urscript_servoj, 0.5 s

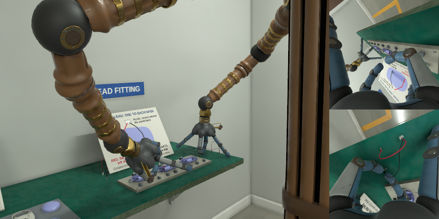R joints 46 72 -131 93 60 -49 -49, 595 -241 861, 8 4 -100, -42 91 0, 13, tips 0 -16 163, 143 0 160, 0 17 163, -146 0 157. L joints 78 72 -146 105 -16 17 52, 453 204 948, 24 -80 -55, -16 52 -84, 12, tips 0 16 163, 146 -1 158, 0 -16 163, -146 0 158. Torso joints 598. Base. Camera -320 846 1302, 74 -66 -13, -67 -74 -4
servoj([0.8030, 1.2509, -2.2884, 1.6259, 1.0416, -0.8494, -0.8590]) # right
rq_move(238) # right
set_thumb([0.000, -0.016, 0.163]) # right
set_index([0.143, 0.000, 0.160]) # right
set_middle([0.000, 0.017, 0.163]) # right
set_ring([-0.146, 0.000, 0.157]) # right
servoj([1.3595, 1.2587, -2.5429, 1.8343, -0.2866, 0.3046, 0.9024]) # left
rq_move(239) # left
set_thumb([0.000, 0.016, 0.163]) # left
set_index([0.146, -0.001, 0.158]) # left
set_middle([0.000, -0.016, 0.163]) # left
set_ring([-0.146, 0.000, 0.158]) # left
set_torso([0.598])
set_base([0.000, 0.000, 0.0000])

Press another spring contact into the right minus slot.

servoj([0.8035, 1.2509, -2.2883, 1.6268, 1.0396, -0.8495, -0.8568]) # right
rq_move(251) # right
set_thumb([0.000, -0.011, 0.163]) # right
set_index([0.146, 0.000, 0.157]) # right
set_middle([0.000, 0.012, 0.163]) # right
set_base([0.000, 0.000, -0.0001])
